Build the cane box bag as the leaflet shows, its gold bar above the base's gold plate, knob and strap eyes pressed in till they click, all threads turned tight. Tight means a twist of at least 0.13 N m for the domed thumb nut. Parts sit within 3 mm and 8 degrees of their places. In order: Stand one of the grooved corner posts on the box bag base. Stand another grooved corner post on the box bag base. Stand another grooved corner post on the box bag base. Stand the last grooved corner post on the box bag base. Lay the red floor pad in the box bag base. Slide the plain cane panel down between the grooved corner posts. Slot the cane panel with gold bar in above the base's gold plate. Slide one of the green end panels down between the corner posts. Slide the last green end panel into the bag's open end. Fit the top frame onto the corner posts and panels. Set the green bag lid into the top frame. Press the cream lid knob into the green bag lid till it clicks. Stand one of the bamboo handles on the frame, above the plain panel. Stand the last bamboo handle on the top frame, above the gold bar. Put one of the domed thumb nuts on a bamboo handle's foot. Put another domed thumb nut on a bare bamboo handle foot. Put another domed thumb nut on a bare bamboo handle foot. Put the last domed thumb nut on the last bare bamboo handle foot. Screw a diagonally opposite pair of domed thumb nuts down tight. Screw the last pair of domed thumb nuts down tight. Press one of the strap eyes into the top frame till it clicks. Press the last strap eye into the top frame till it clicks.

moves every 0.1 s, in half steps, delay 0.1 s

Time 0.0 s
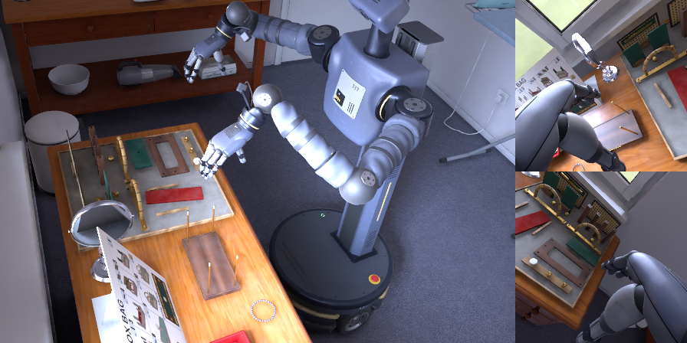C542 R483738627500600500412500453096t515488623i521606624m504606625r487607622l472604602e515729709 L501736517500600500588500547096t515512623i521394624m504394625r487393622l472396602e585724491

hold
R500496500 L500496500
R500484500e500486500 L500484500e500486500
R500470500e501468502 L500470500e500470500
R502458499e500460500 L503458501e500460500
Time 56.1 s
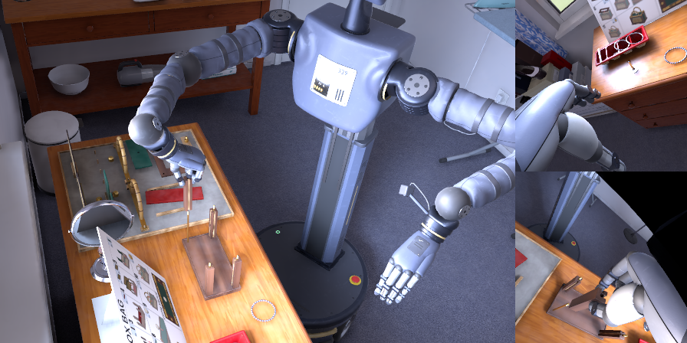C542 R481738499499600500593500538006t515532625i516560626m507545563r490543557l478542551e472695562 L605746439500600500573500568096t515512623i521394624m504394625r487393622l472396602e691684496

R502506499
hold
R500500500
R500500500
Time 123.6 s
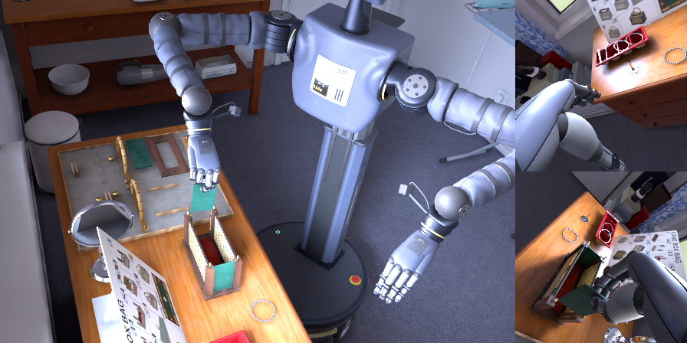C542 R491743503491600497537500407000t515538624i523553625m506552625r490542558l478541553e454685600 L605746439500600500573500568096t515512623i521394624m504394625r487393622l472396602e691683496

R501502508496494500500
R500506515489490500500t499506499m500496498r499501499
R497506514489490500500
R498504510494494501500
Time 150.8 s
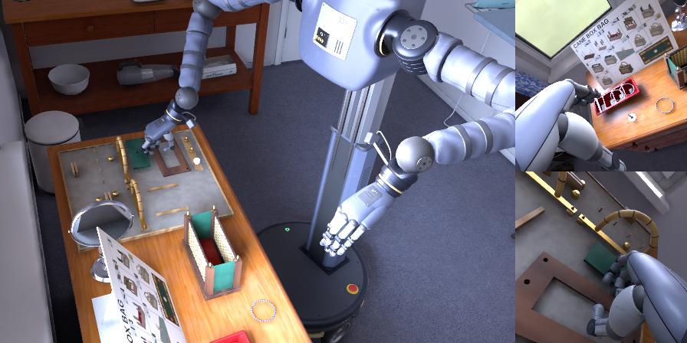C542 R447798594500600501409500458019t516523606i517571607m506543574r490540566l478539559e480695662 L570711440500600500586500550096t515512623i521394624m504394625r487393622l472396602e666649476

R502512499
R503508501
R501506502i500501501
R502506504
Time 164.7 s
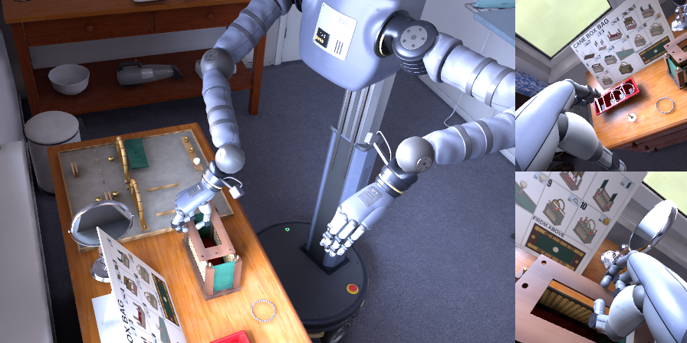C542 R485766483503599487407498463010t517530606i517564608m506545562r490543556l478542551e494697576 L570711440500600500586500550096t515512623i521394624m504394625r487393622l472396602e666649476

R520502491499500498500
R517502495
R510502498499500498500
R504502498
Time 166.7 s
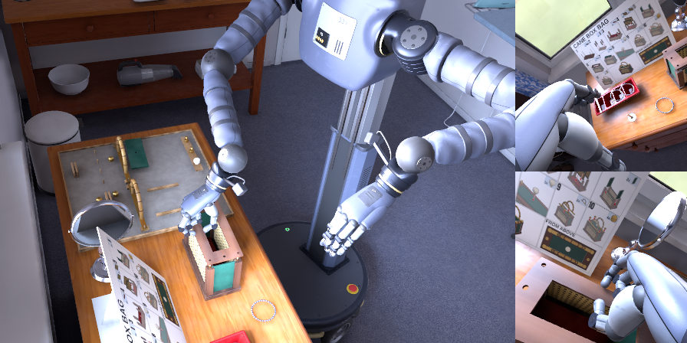C542 R488766482510597480407502463010t517530606i517564608m506545562r490543556l478542551e491698579 L570711440500600500586500550096t515512623i521394624m504394625r487393622l472396602e666649476

R470494511500498500500
R482496508
hold
hold
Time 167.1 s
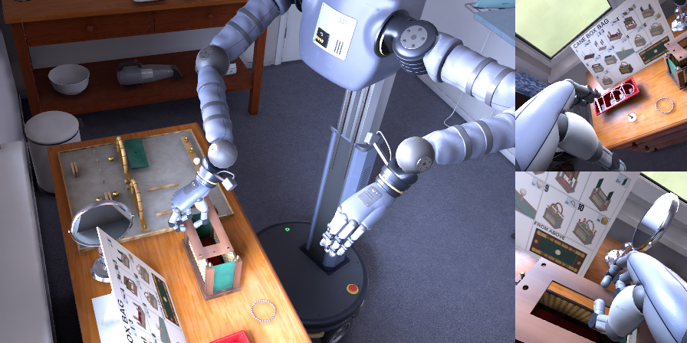C542 R483765484510597480407502462010t517530606i517564608m506545562r490543556l478542551e489698581 L570711440500600500586500550096t515512623i521394624m504394625r487393622l472396602e666649476

R500500500
hold
R507502497
R517502493t501504498i502492496
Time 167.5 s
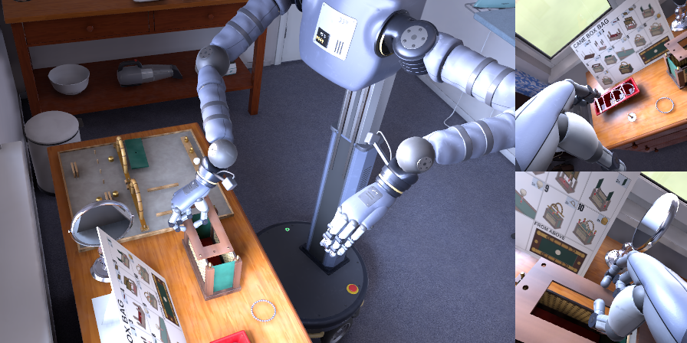C542 R483765484510597480407502462010t517530606i517564608m506545562r490543556l478542551e490698581 L570711440500600500586500550096t515512623i521394624m504394625r487393622l472396602e666649476

R520502491498500501500
R520502491
R518504492499500503500
R515504494
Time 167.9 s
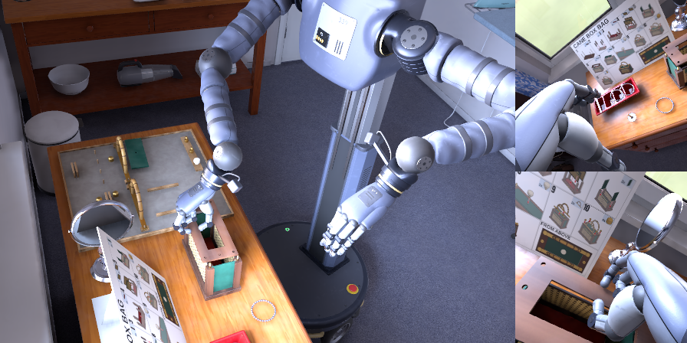C542 R487766482510597479407501462010t518529607i518563608m506545562r490543556l478542551e492699579 L570711440500600500586500550096t515512623i521394624m504394625r487393622l472396602e666649476

R509502496498500501500
R506502498
hold
R500504500
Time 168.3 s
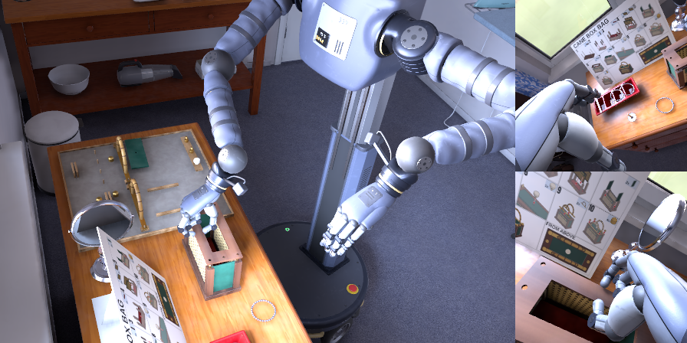C542 R489767481509597478407500462010t518529607i519564608m506545562r490543556l478542551e493699578 L570711440500600500586500550096t515512623i521394624m504394625r487393622l472396602e666649476

R500506500
R501508502
R501506502
R500506500e500496496
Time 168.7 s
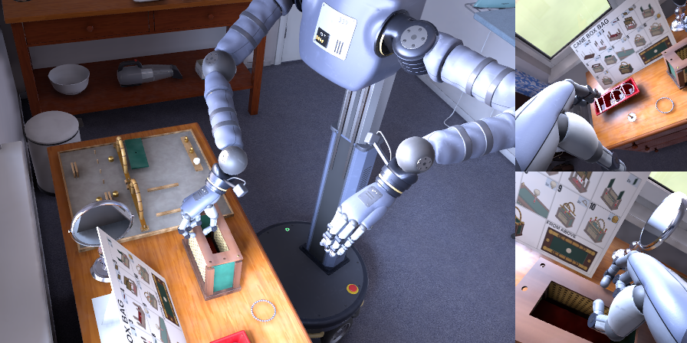C542 R489768481509597478407500462010t518529607i519563608m506545562r490543556l478542551e494700578 L570711440500600500586500550096t515512623i521394624m504394625r487393622l472396602e666649476

R500504500
hold
hold
R498506501500500496500
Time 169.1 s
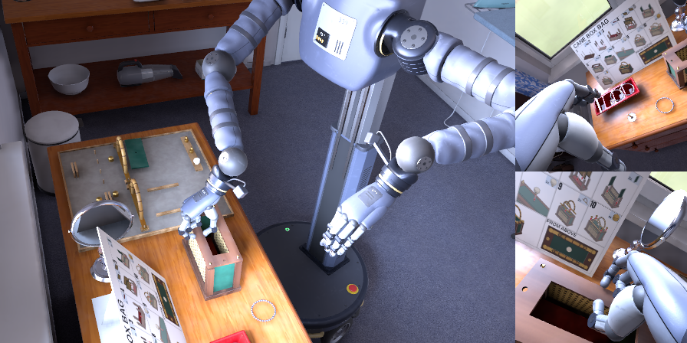C542 R489769481509597478407500462010t518529607i519563608m506545562r490543556l478542551e494699578 L570711440500600500586500550096t515512623i521394624m504394625r487393622l472396602e666649476

R499514503501502491500
R499516503502502488500
R500512500500500489500
R500506500
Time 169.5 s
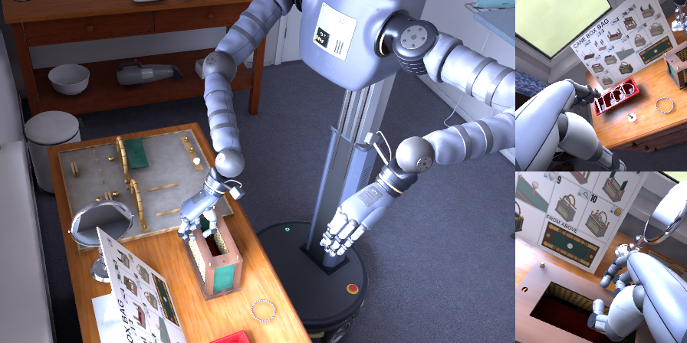C542 R489772481515597479407506463010t518529607i519563608m506545562r490543556l478542551e494700578 L570711440500600500586500550096t515512623i521394624m504394625r487393622l472396602e666649476

R501502502
hold
hold
Rt500503499i500496499
Rt500500501i500499500
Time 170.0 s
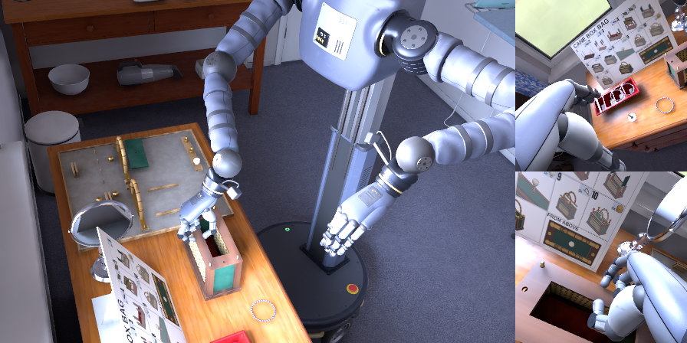C542 R489772481516596478408507463010t518529607i518564608m506545562r490543556l478542551e494700578 L570711440500600500586500550096t515512623i521394624m504394625r487393622l472396602e666649476

Rt500498500i500502500
Rt500497500i500503500
Rt500495500i500504500
R500500500t499493501i499507500m500499503r500499502l500499502
Rt499495500m500499507r501497503l500500503
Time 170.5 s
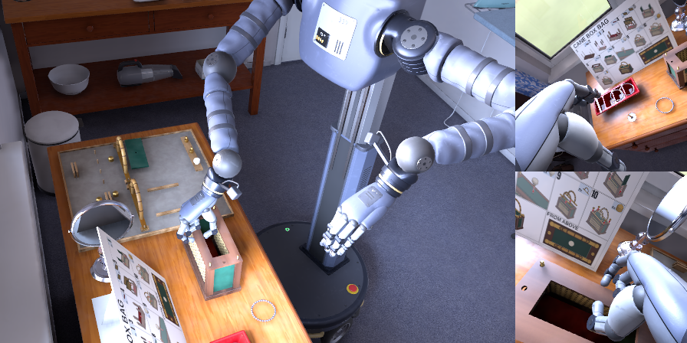C542 R489772481516596479408507463016t518525607i518567608m506545563r490543556l478542551e494700578 L570711440500600500586500550096t515512623i521394624m504394625r487393622l472396602e666649476

Rt499498499m500499508r500498506l500499504
Ri499501500m500500506r500499504l500500503
Rm500500505l501498504
R500488500r500500502
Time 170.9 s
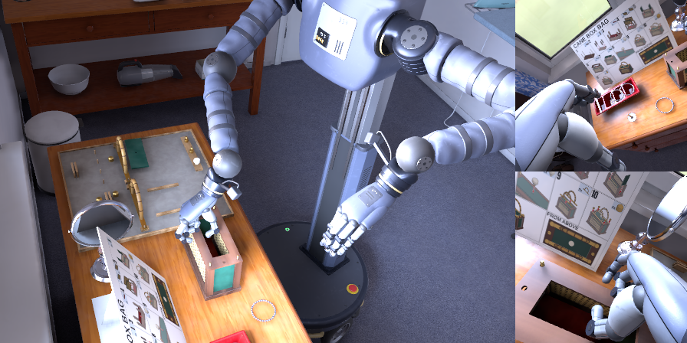C542 R489772481516596478408507463022t516521606i517572608m506543571r490540561l478541556e494700578 L570711440500600500586500550096t515512623i521394624m504394625r487393622l472396602e666649476

R500466500r500500502l501499503
R498446501r500500502
R498436501r500500502
R500448500502500499500r500500502e478476501
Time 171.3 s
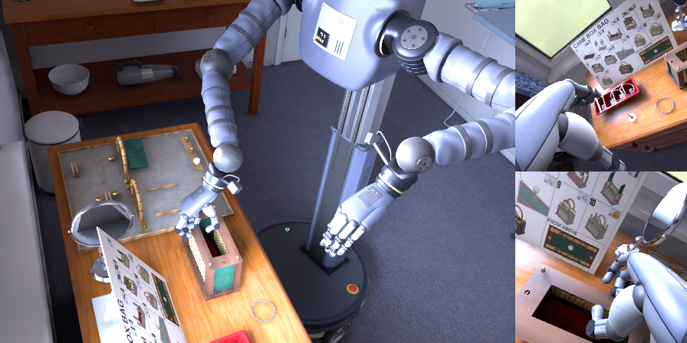C542 R489764481516596478407507463022t516521606i517572608m506543574r490540564l479539559e490698580 L570711440500600500586500550096t515512623i521394624m504394625r487393622l472396602e666649476

R500476500
R500494500r500500501
hold
hold
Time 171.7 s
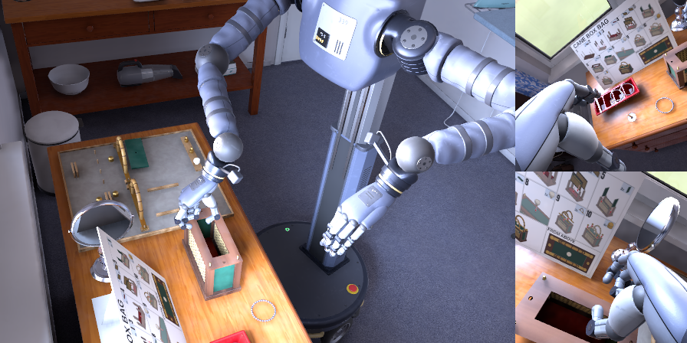C542 R489759481517596479407508463022t516521606i517572608m506543574r490540566l479539559e489696579 L570711440500600500586500550096t515512623i521394624m504394625r488393622l472396602e666649476

Rt500500501i500501502m500500501
Rt501495508i500508510m499501512
Rt501484516i501520516m498510532
Rt501473515i503528513m499538546
Rt498473507i506522504m501559535
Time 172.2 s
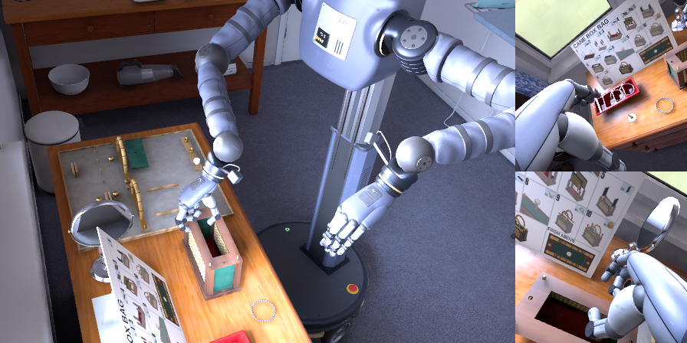C542 R489759481517596479408508463043t518510620i517589623m505548599r490540566l479539559e489696579 L570711440500600500586500550096t515512623i521394624m504394625r487393622l472396602e666649476

Rt499484501i506510500m502543516
Rt498494499i504502499m502525501
Rt499498499m500510499
hold
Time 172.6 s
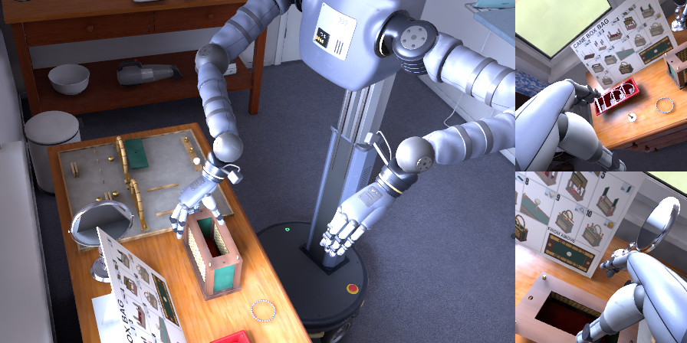C542 R489759481517596479408508463096t516489623i523604624m506602625r490540566l479539559e489696579 L570711440500600500586500550096t515512623i521394624m504394625r487393622l472396602e666649476

Ri500501500m500503500
hold
hold
hold
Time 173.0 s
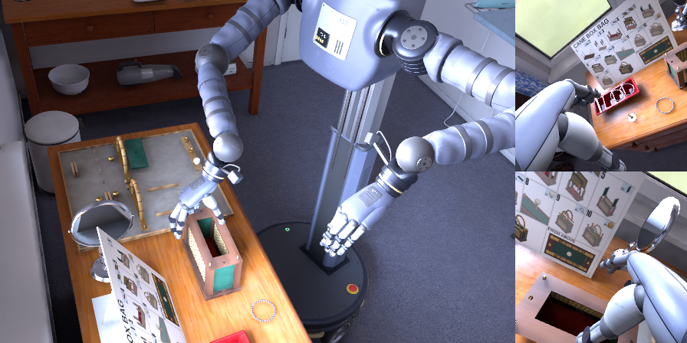C542 R489759481517596479408508463096t515488623i524606624m506606625r490540566l479539559e489696579 L570711440500600500586500550096t515512623i521394624m504394625r487393622l472396602e666649476

hold
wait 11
R489494526t500508502i500494501m500496500
R478488555t500518502i500485501m500487500
R466490582501500502500i500486500m500487500
